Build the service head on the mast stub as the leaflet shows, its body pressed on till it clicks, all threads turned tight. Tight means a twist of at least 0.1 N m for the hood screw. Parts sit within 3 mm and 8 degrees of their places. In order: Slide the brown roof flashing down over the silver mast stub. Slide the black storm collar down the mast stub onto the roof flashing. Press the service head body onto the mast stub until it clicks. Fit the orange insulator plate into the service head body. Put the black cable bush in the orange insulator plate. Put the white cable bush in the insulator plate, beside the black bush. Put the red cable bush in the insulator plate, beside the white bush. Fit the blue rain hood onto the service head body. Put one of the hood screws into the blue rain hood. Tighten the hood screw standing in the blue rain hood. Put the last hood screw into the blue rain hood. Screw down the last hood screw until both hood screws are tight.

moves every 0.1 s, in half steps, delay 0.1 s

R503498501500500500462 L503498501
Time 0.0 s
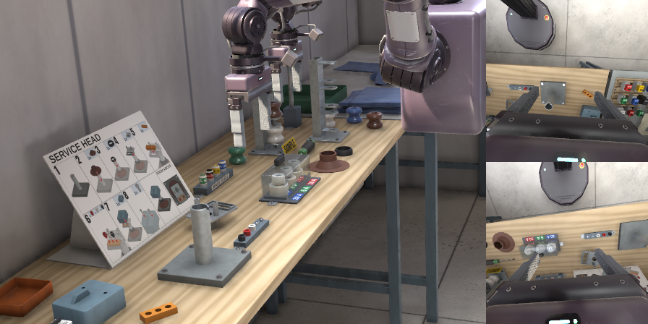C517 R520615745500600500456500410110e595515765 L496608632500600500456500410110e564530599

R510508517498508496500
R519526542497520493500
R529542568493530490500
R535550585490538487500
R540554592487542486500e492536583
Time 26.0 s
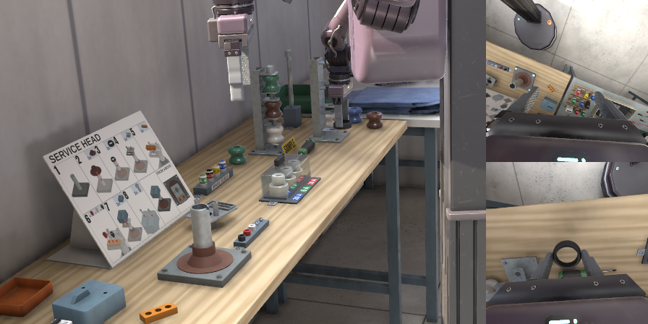C517 R567668865500600500460500409056e589545814 L493574582500600500489500401110e567496573

B501517500
B502526501
B502534501
B503542501
B503549501
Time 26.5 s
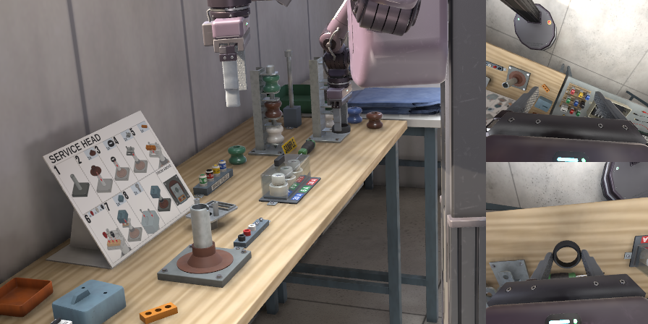C517 R564668852500600500460500408056e588545804 L491574570500600500489500401110e566496563

B503554501
B503558501
B504561501
B504564501
B504565501
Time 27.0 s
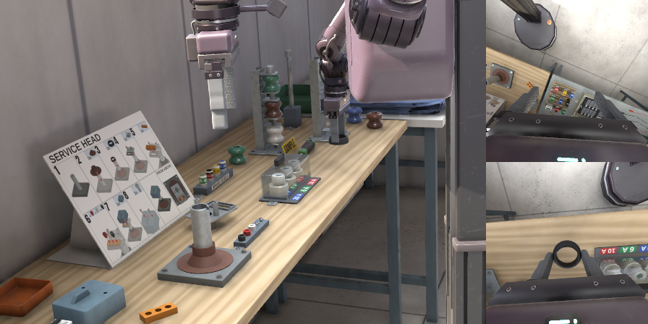C517 R558668817500600500460500408056e581545766 L486574534500600500490500401110e560496526

B504565501
B504563502
B504560502
B504556501
B504552500
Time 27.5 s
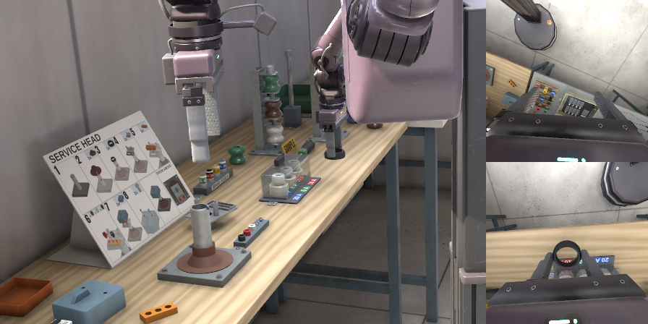C517 R551668782500600500461501408056e574545732 L480574499500600500490500400110e555496492

B503546501
B502539501
B502532501
B502524500
B501515500
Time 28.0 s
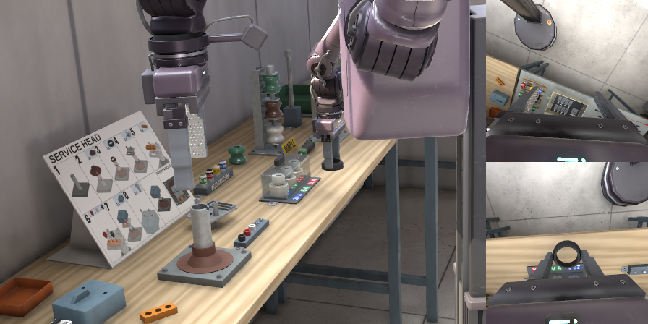C517 R547668763500600501461501408056e571545715 L477574479500600500490500400110e552496474

B500506500
R503504505498500501500
hold
hold
hold
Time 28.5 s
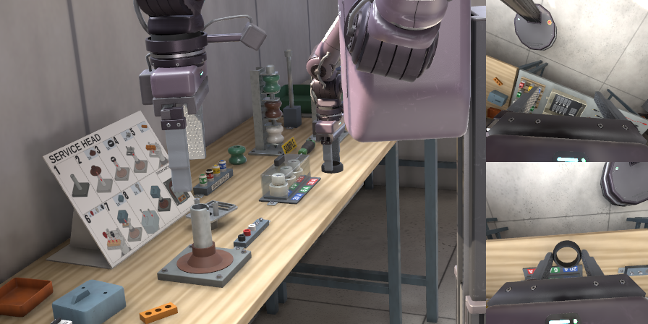C517 R547669762500600500461500408056e570545711 L477574479500600500490500400110e552496470

hold
R479486470
R455478446
R436474424
R424474412
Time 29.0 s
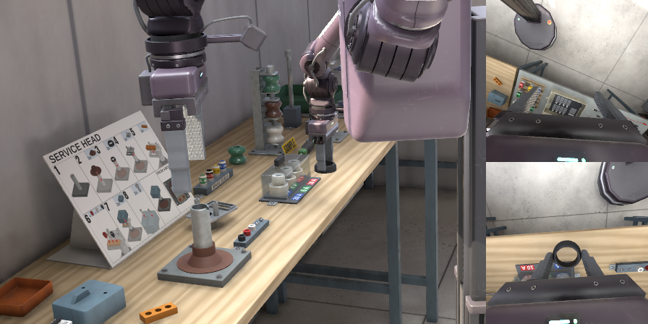C517 R538665751500600500461500408056e574542710 L477574478500600500490500400110e552496470

R418472404
R415472403
R416472405
R418472404
R418472404500502500500
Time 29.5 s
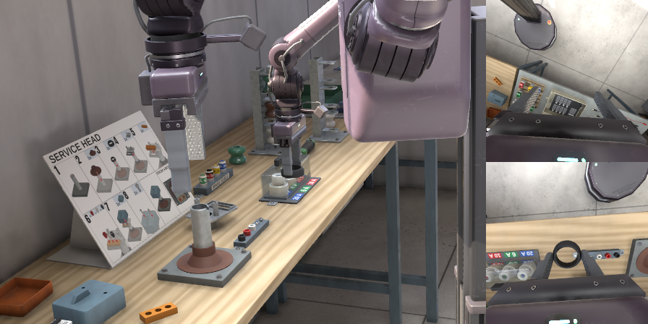C517 R514657725500600500461500408056e572543710 L477574478500600500490500400110e552496470

R418474404
R418474404
R418474404
R416472405
R418472404
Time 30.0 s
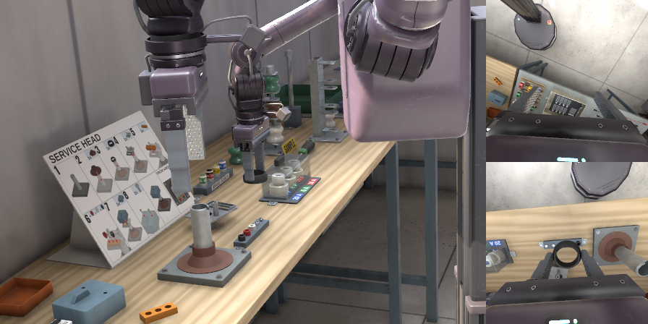C517 R491650699500600500460500408056e557551712 L477574478500600500490500400110e552496470

R418472404e407528490
R419474406e399526481
R418480408e397524473
R426490411e398514466
R446510437e422504470
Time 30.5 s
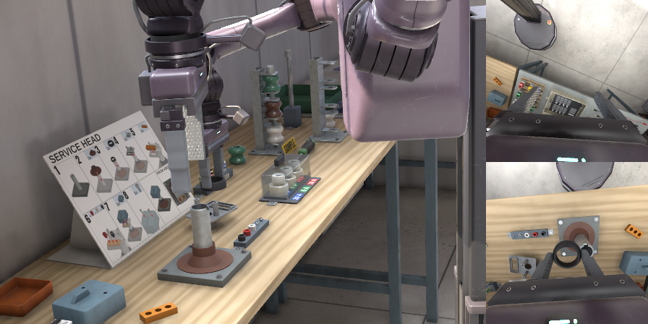C517 R468645673500600500460500408056e530557706 L477574477500600500490500400110e552496470

R472526464e455508479
R491522486e479512488
hold
hold
hold
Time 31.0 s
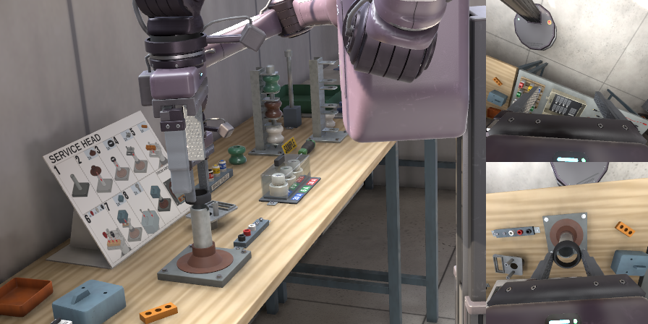C517 R464649669500600500460500408056e524558703 L477574477500600500490500400110e552496470

hold
hold
hold
hold
hold
R504506505
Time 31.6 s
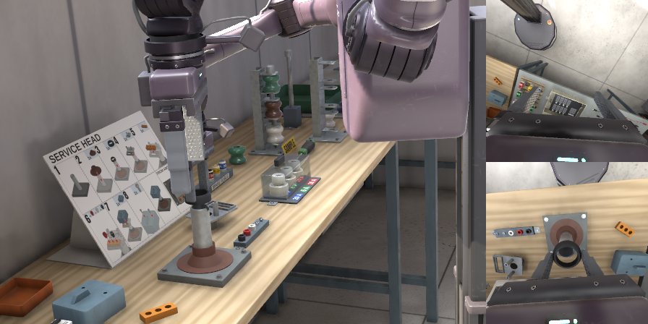C517 R464649668500600500460500408056e525559703 L477574477500600500490500400110e552496470

R503514505500502500500
R502520504
R503522501
R503528501
R503536501
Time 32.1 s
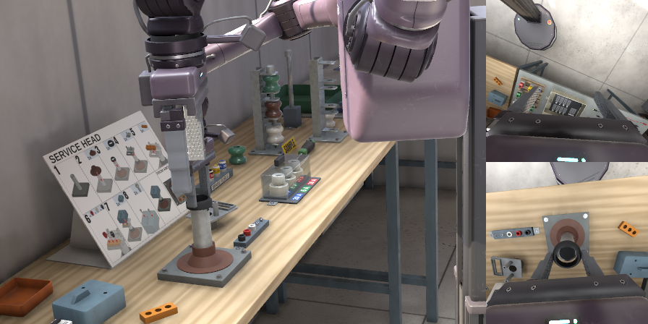C517 R464654669500600500459500409056e524561703 L477574477500600500490500400110e552496470

R502552499501500502500
R502566499
R503568501
R503558501
R502540499
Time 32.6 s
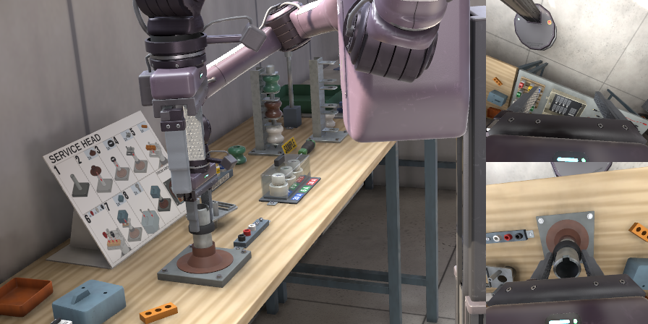C517 R464668669500600501459501409056e522566700 L477574477500600500490500400110e552496470

R503522501
R503512501
R503506501
hold
hold
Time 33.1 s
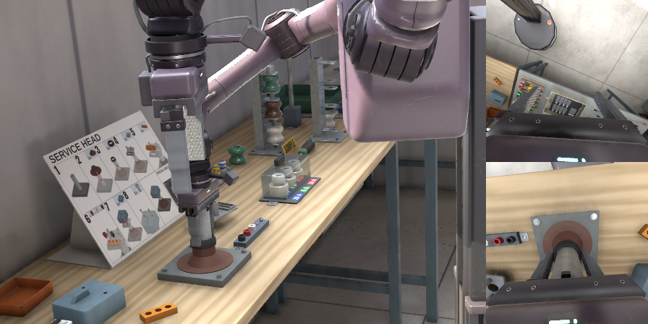C517 R464675669500600500459500409056e521569699 L477574477500600500490500400110e552496470

hold
R502500499
R502500499500500500536
hold
hold
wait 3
